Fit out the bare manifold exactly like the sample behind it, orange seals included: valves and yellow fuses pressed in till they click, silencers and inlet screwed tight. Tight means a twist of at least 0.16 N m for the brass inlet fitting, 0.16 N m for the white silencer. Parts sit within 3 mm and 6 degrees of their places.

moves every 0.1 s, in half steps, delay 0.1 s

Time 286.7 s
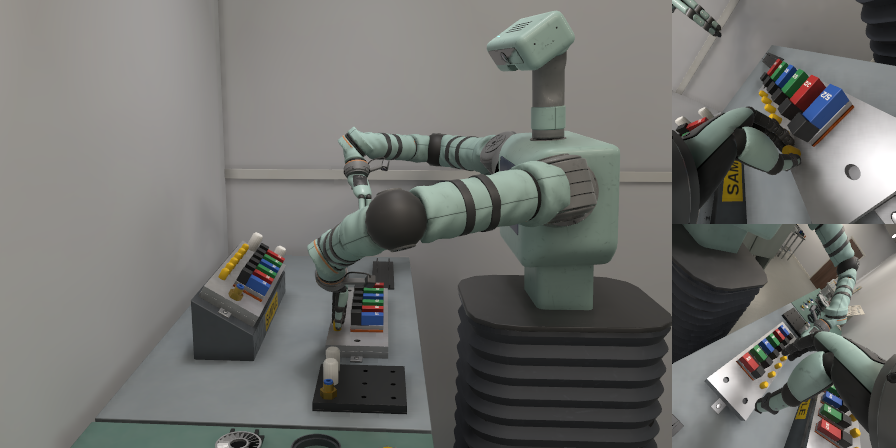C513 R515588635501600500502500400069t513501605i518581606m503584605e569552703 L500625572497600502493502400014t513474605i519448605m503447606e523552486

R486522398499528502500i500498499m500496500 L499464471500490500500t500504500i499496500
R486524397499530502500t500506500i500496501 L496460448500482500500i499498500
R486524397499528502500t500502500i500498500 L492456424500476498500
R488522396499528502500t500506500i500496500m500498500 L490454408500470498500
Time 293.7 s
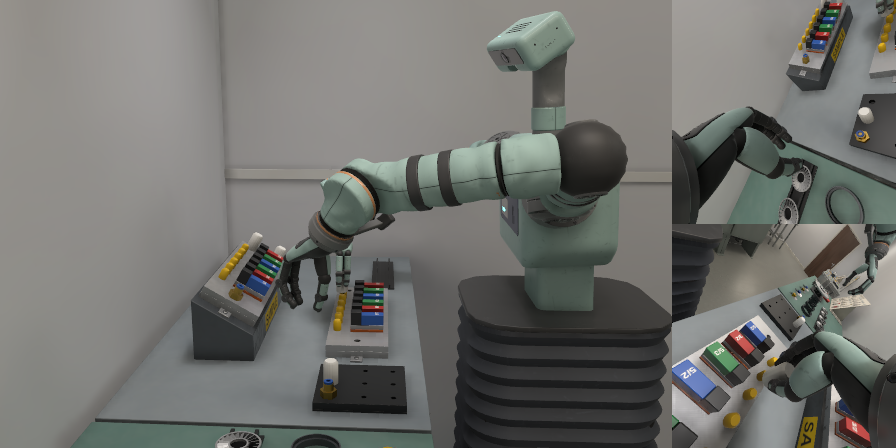C513 R503608592499600500502500400018t512525604i519555605m503557605e540568675 L489582482500600500583500444024t513479605i518442605m503442605e575524446

R509498580500462500500t503519493i499488496
R507498581502462500500t503517495i499489497m500493498
R509500580501462498500i499490497
R509504580501462498500t502516495m501494498
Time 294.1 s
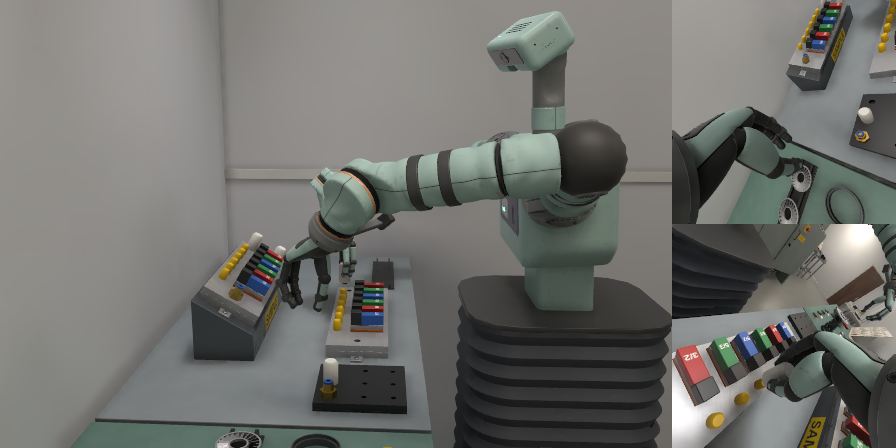C513 R505608611500600500534500406019t513525604i519555605m503556605e546566683 L489582482500600500583500444024t513479605i518442605m503442605e575524446

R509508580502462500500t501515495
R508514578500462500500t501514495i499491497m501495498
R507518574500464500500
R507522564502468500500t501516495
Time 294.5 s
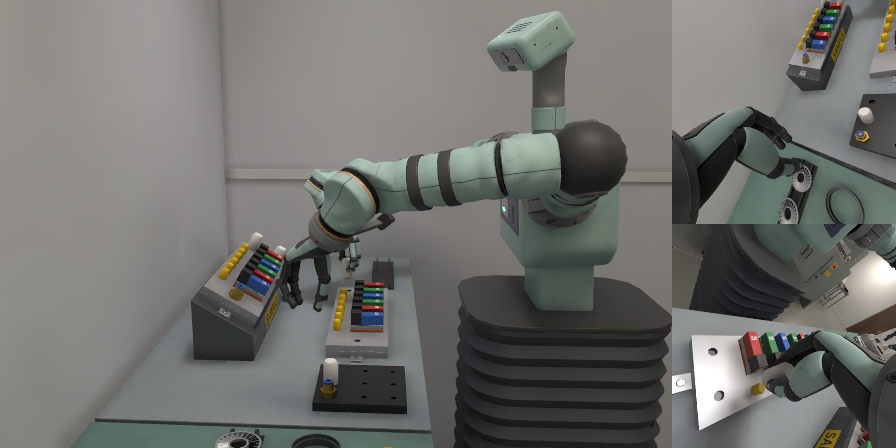C513 R506612628500600499559499419019t513524604i518555605m504556605e549565687 L489582482500600500583500444024t513479605i518442605m503442605e575524446

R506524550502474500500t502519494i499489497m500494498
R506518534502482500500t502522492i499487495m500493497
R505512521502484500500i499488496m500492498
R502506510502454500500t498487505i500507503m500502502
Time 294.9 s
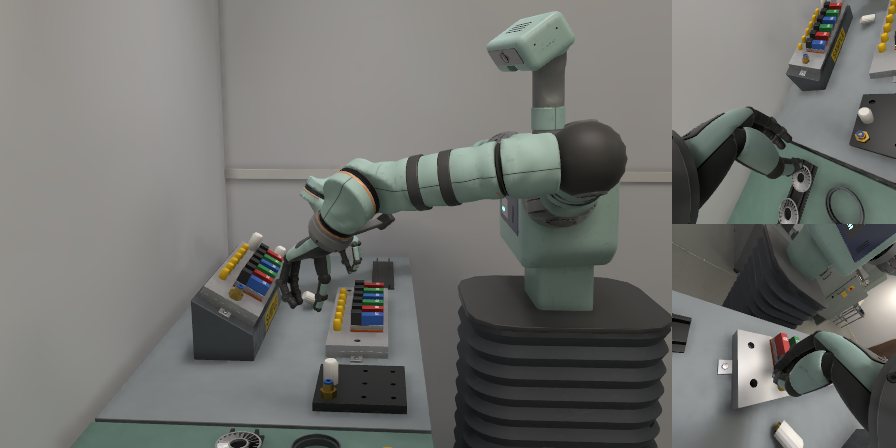C513 R507616636500600500571500430000t514540599i517547603m504550603e550566687 L489582482500600500583500444024t513479605i518442605m503442605e575524446

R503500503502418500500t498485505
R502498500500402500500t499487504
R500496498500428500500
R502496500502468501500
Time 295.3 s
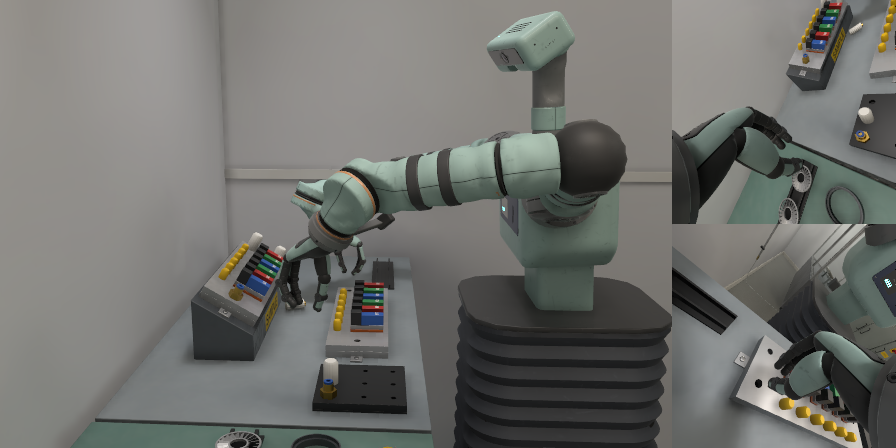C513 R507617636500600499597500478014t513526604i517553606m504553605e543564680 L489582482500600500583500444024t513479605i518442605m503442605e575524446

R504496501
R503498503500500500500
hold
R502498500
